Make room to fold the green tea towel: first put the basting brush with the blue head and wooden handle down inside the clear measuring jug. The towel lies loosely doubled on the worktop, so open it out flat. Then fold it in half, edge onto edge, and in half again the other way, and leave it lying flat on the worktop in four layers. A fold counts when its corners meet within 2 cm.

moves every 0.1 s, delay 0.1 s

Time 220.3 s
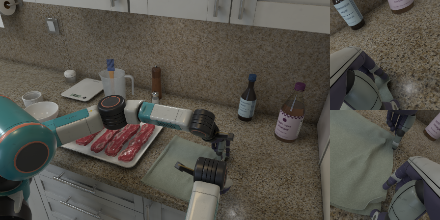C532 R533671391486599503555505583022t515519622i515576623m506536587r492531578l482532570e499651297 L555672436520596483450495414023t515481622i515424623m506463587r491468578l482468570e454633449

R495500488e496497487 L503500511
R495500488 L503500511499500499500
R495499488 L503499511499500498500
R495500487 L504499512
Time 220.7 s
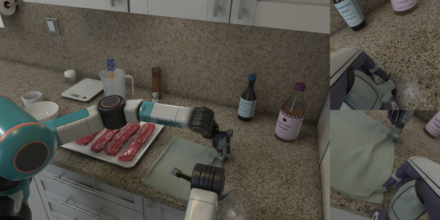C532 R531672386486599503555505583022t515519622i515576623m506536587r492531578l482532570e497651291 L557673440522596481450495414023t515481622i515424623m506463587r491468578l482468570e454634451

R494499487 L504499513499500498500
R494498486 L503498512
R494495488 L501494511499500498500
R496491491 L501490509
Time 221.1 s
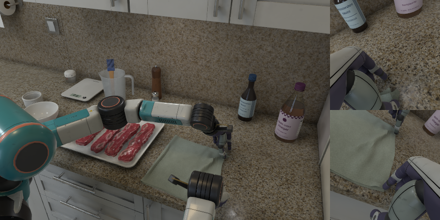C532 R529672379486599503555505583022t515519622i515576623m506536587r492531578l482532570e495651285 L559672445524595480449495414023t515481622i515424623m506463587r491468578l482468570e454635452

R497483497 L499484507
R498477501 L496477503
R499477502 L495476501
R499481501 L496481500
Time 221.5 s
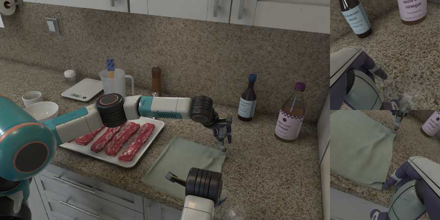C532 R528665377486599503555505583022t515519622i515576623m506536587r492531578l482532570e494649285 L559666448526594480449495414023t515481622i515424623m506463587r491468578l482468570e453632453

R499489500 L498489499
L499496498
L500499499
hold
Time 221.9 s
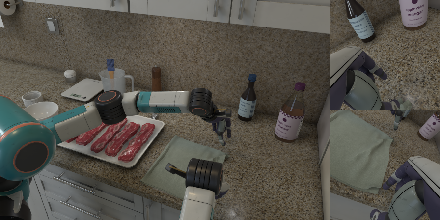C532 R527660378486599503555505583022t515519622i515576623m506536587r492531578l482532570e495646286 L558660448526594480449495414023t515481622i515424623m506463587r491468578l482468570e452630453

hold
hold
hold
hold
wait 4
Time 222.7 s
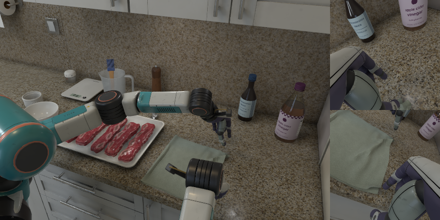C532 R527660378486599503555505583022t515519622i515576623m506536587r492531578l482532570e495646286 L558660448526594480449495414023t515481622i515424623m506463587r491468578l482468570e452630452

hold
hold
hold
hold
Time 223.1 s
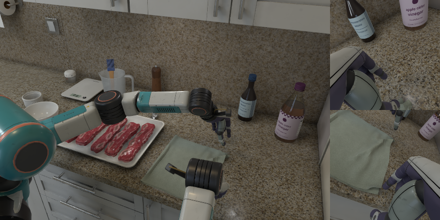C532 R527660378486599503555505583022t515519622i515576623m506536587r492531578l482532570e495646286 L557660449526594480450495414023t515481622i515424623m506463587r491468578l482468570e452630453

L501500499
R500499499
hold
hold
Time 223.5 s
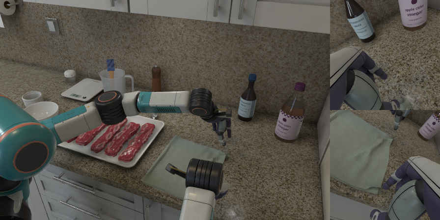C532 R527660378486599503555505583022t515519622i515576623m506536587r492531578l482532570e495646286 L558660448526594480449495414023t515481622i515424623m506463587r491468578l482468570e452630452

hold
Le498495501
hold
hold
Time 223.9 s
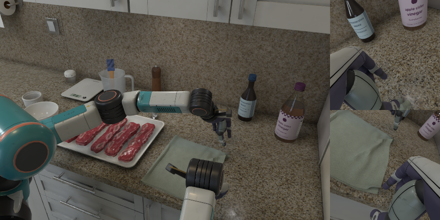C532 R527660378486599503555505583022t515519622i515576623m506536587r492531578l482532570e495646286 L558660448525595480449495414023t515481622i515424623m506463587r491468578l482468570e452629452

hold
hold
hold
hold
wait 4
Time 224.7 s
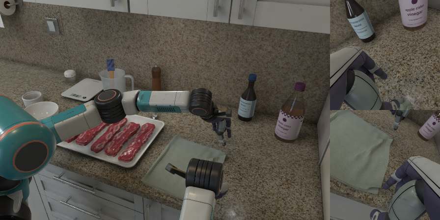C532 R527660378486599503555505583022t515519622i515576623m506536587r492531578l482532570e495646286 L558660448526594480449495414023t515481622i515424623m506463587r491468578l482468570e452629452

hold
hold
R499499500
L499499500
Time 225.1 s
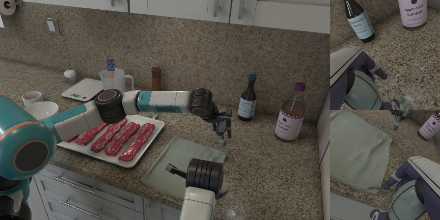C532 R527660378486599503555505583022t515519622i515576623m506536587r492531578l482532570e495646286 L558661448525595479449495414023t515481622i515424623m506463587r491468578l482468570e452629452

R500500501 L500500501
L500500501
hold
hold
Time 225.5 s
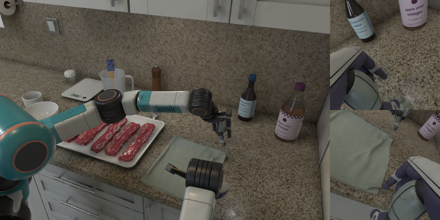C532 R527660378486599503555505583022t515519622i515576623m506536587r492531578l482532570e495646286 L558661448526595480449495414023t515481622i515424623m506463587r491468578l482468570e452629452

hold
hold
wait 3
R499499499
hold
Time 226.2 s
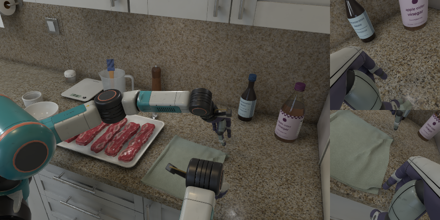C532 R527660378486599503555505583022t515519622i515576623m506536587r492531578l482532570e495646286 L558661449526595480450495414023t515481622i515424623m506463587r491468578l482468570e452629452

hold
hold
hold
hold
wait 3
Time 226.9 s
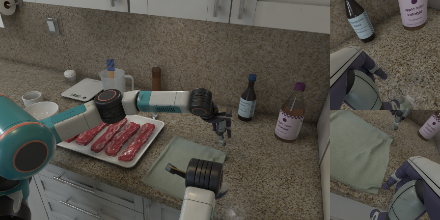C532 R527660378486599503555505583022t515519622i515576623m506536587r492531578l482532570e495646286 L558661448526594480449495414023t515481622i515424623m506463587r491468578l482468570e452629452

hold
hold
R499499500
L500500500
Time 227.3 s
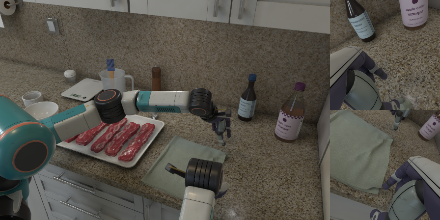C532 R527660378486599503555505583022t515519622i515576623m506536587r492531578l482532570e495646286 L557660449526594480450495414023t515481622i515424623m506463587r491468578l482468570e452629452

R501500499 L500500500
L500499500
L500499499
hold
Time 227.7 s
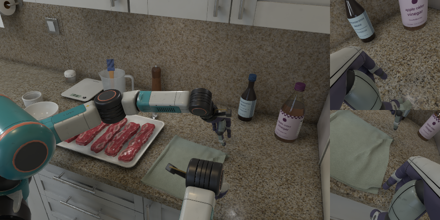C532 R527660378486599503555505583022t515519622i515576623m506536587r492531578l482532570e495646286 L558661448526594480449495414023t515481622i515424623m506463587r491468578l482468570e452629452

hold
L498499501
hold
hold
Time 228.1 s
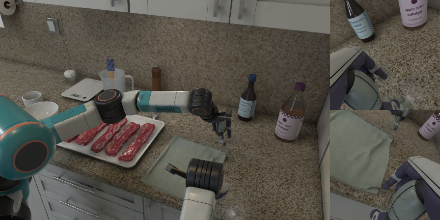C532 R527660378486599503555505583022t515519622i515576623m506536587r492531578l482532570e495646286 L558661448526595480449495414023t515481622i515424623m506463587r491468578l482468570e452629452

L500499500
hold
hold
hold
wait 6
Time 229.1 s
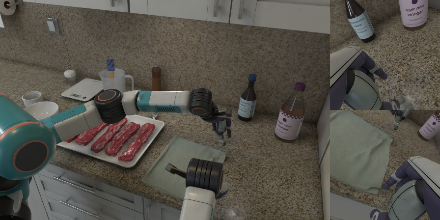C532 R528660378486599503555505583022t515519622i515576623m506536587r492531578l482532570e495646286 L558660449526595480449495414023t515481622i515424623m506463587r491468578l482468570e452629453

hold
hold
L500500501
hold
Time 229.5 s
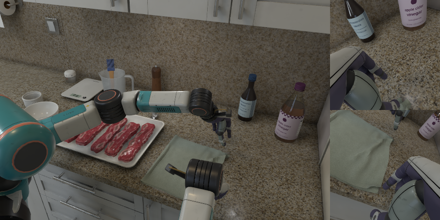C532 R527660377486599503555505583022t515519622i515576623m506536587r492531578l482532570e495646286 L558660448526594480449495414023t515481622i515424623m506463587r491468578l482468570e452629452

hold
hold
hold
hold
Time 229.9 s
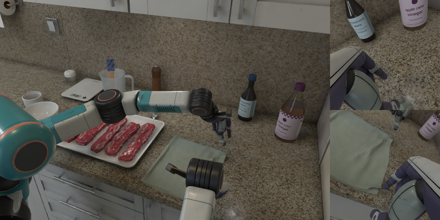C532 R528660378486599503555505583022t515519622i515576623m506536587r492531578l482532570e495646286 L558660448526595480449495414023t515481622i515424623m506463587r491468578l482468570e452629452

hold
hold
hold
hold
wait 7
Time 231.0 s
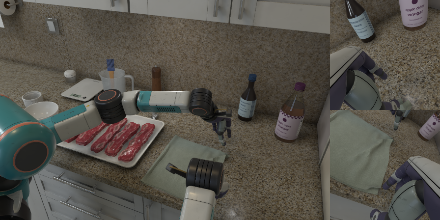C532 R528660378486599503555505583022t515519622i515576623m506536587r492531578l482532570e495646286 L558661449526595480449495414023t515481622i515424623m506463587r491468578l482468570e452629452

hold
L499499499
L501500498500500500500
hold
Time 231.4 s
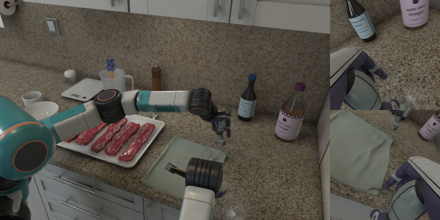C532 R527660378486599503555505583022t515519622i515576623m506536587r492531578l482532570e495646286 L557660449526594480450495414023t515481622i515424623m506463587r491468578l482468570e452629453

R499499500
hold
hold
hold
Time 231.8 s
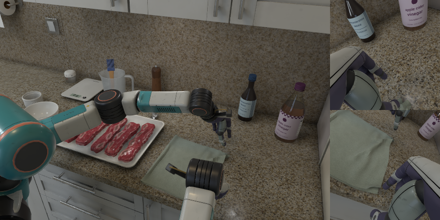C532 R527660378486599503555505583022t515519622i515576623m506536587r492531578l482532570e495646286 L558661448526594480450495414023t515481622i515424623m506463587r491468578l482468570e452629452

hold
hold
hold
hold
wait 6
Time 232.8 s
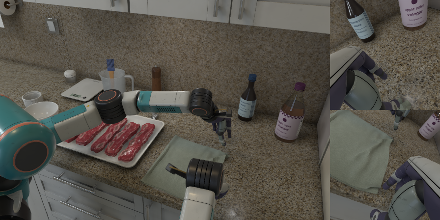C532 R528660378486599503555505583022t515519622i515576623m506536587r492531578l482532570e495646286 L558661448526594480450495414023t515481622i515424623m506463587r491468578l482468570e452629452

hold
R498499500
hold
hold
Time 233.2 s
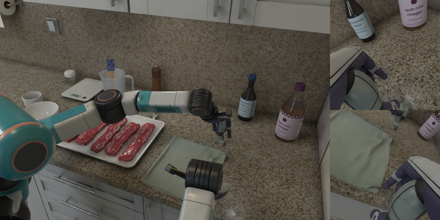C532 R527660377486599503555505583022t515519622i515576623m506536587r492531578l482532570e495646286 L558660448526594480450495414023t515481622i515424623m506463587r491468578l482468570e452629452

hold
hold
hold
hold
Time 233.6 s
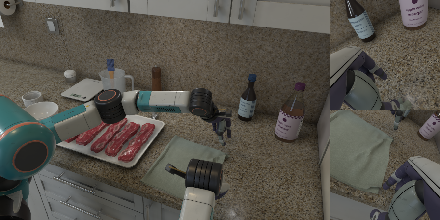C532 R527660378486599503555505583022t515519622i515576623m506536587r492531578l482532570e495646286 L558661448526594480450495414023t515481622i515424623m506463587r491468578l482468570e452629452

L500499499
hold
hold
hold
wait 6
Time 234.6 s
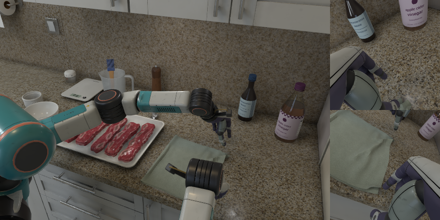C532 R527660378486599503555505583022t515519622i515576623m506536587r492531578l482532570e495646286 L558660448526594480450495414023t515481622i515424623m506463587r491468578l482468570e452629452

hold
hold
R499499500
L499499500
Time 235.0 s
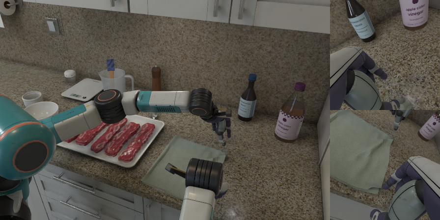C532 R527660378486599503555505583022t515519622i515576623m506536587r492531578l482532570e495646286 L557660449526594480450495414023t515481622i515424623m506463587r491468578l482468570e452629452

L501500500
hold
R499499499 L500499498
hold
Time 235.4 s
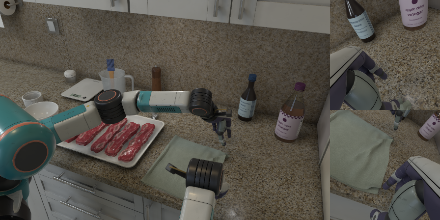C532 R527660378486599503555505583022t515519622i515576623m506536587r492531578l482532570e495646286 L558660448526594480450495414023t515481622i515424623m506463587r491468578l482468570e452629452

hold
hold
L498499501
hold
L499499501
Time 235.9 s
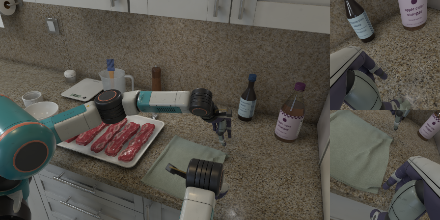C532 R527660378486599503555505583022t515519622i515576623m506536587r492531578l482532570e495646286 L558660448526595480450495414023t515481622i515424623m506463587r491468578l482468570e452629452

hold
hold
hold
hold
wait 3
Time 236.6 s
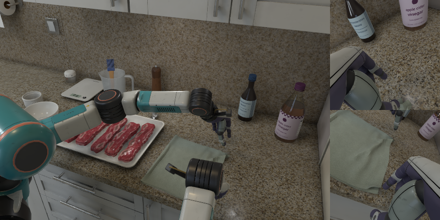C532 R527660378486599503555505583022t515519622i515576623m506536587r492531578l482532570e495646286 L558660448526594480450495414023t515481622i515424623m506463587r491468578l482468570e452629452

hold
hold
R499499500
L500500500
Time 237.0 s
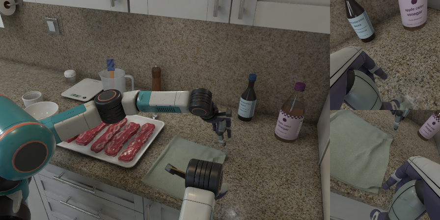C532 R527660377486599503555505583022t515519622i515576623m506536587r492531578l482532570e495646286 L558660448526594480449495414023t515481622i515424623m506463587r491468578l482468570e452629452

L500500501
hold
hold
hold
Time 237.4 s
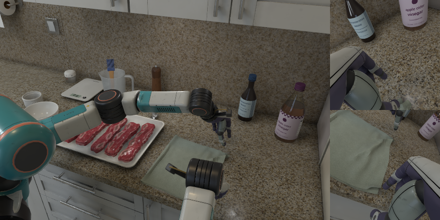C532 R527660378486599503555505583022t515519622i515576623m506536587r492531578l482532570e495646286 L558660448526595480450495414023t515481622i515424623m506463587r491468578l482468570e452629452

hold
hold
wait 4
R505503508 L499502493500500501500
R510506517500499499500 L499506486500500502500
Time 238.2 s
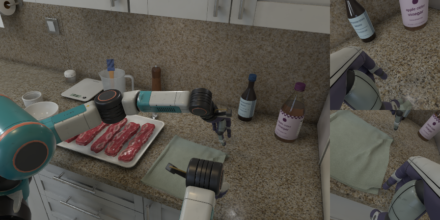C532 R527660378486599503555505583022t515519622i515576623m506536587r492531578l482532570e495646286 L558660449526594480450495414023t515481622i515424623m506463587r491468578l482468570e452629452

R515509526499498498500 L499509481500501504500
R519511531499498498500 L498510478500501504500
R518512531500498498500 L498511478500500504500
R514513525 L498513483
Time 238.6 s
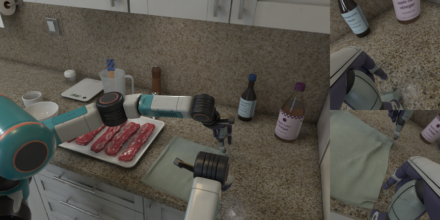C532 R534664388487599502553505584022t515519622i515576623m506536587r492531578l482532570e499647297 L557664441521596479449493414023t515481622i515424623m506463587r491468578l482468570e454630449

R509514515 L498513488500500502500
R504513507500500499500 L498513495
R500512502 L498512498
R499510501 L499510499
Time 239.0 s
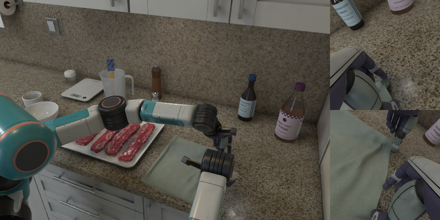C532 R538670396488599502552505585022t515519622i515576623m506536587r492531578l482532570e500649304 L556670436518596480450491414023t515481622i515424623m506463587r491468578l482468570e456633447

R500507500 L500506500
L500501499
hold
R500499500
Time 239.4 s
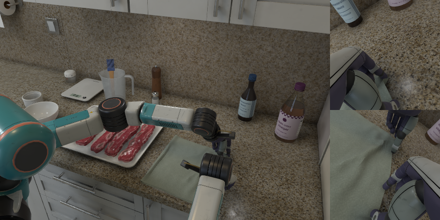C532 R538673396489599502552504585022t515519622i515576623m506536587r492531578l482532570e500651304 L556673435518596480450491414023t515481622i515424623m506463587r491468578l482468570e455634447

L500500500i500500499
L499499501
hold
L499500500
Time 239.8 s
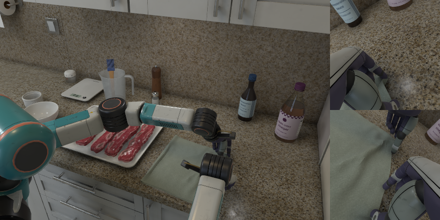C532 R539673396489599502552504585022t515519622i515576623m506536587r492531578l482532570e500651304 L556673435518596480450491414023t515481622i515424623m506463587r491468578l482468570e456634447

hold
R498500500 L500500500i500500501
R498500499 L501500502
R499500498 L502500504
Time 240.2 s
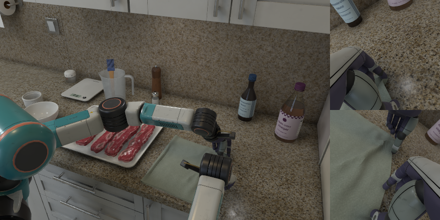C532 R538673396489599502552504585022t515519622i515576623m506536587r492531578l482532570e500651304 L556673436518596480450491414023t515481622i515424623m506463587r491468578l482468570e456634448

R499500497 L502500505
R498500497 L502500506i499499500
R498499497 L502500505
R498499497 L501500504
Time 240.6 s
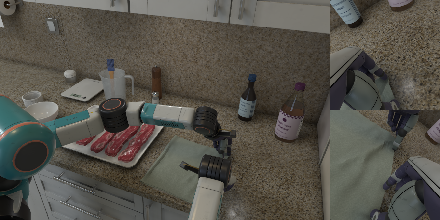C532 R538673395489599502552504585022t515519622i515576623m506536587r492531578l482532570e500651302 L557673438518596480450491414022t515481622i515425623m506463587r491468578l482468570e456635447

R499496498 L501497503i500498499
R500492499 L500492501i500498499
R499487499 L498484499
R497483497 L496477498i500500499e498487500
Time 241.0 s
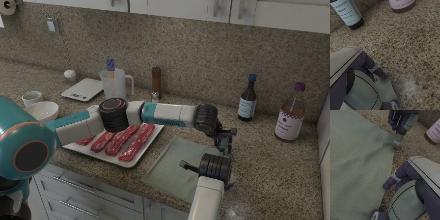C532 R537671395489599502552504585022t515519622i515576623m506536587r492531578l482532570e500650302 L558671439518596479450491414023t515481622i515424623m506463587r491468578l482468570e456634446

R493483491 L493476497e496485503
R489486484 L490481496i500501501e496489506
R488488484 L493489497i500500501e495493505
R490492487 L497495498e498496501
